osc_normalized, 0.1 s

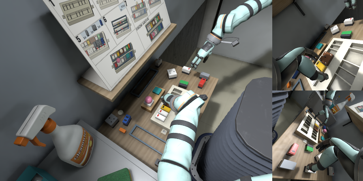R 378 -195 118, 10 -4 -99, 40 92 1, 54, tips 13 6 105, 18 73 105, 3 73 106. L 397 79 83, -3 -12 -99, -95 33 -1, 54, tips 13 -6 104, 18 -73 105, 3 -73 105. Base. Camera 269 408 671, 43 -44 -79, -82 -56 -14

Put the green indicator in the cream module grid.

[0.013, 0.020, -0.001, -0.017, -0.051, 0.176, -0.34, 0.000, 0.000, 0.000, 0.000, 0.000, 0.000, 0.000, 0.000, 0.000, -0.017, 0.144, 0.024, 0.016, -0.003, -0.079, -0.35, 0.000, 0.000, 0.000, 0.000, 0.000, 0.000, 0.000, 0.000, 0.000, 0.000, 0.000, 0.000]
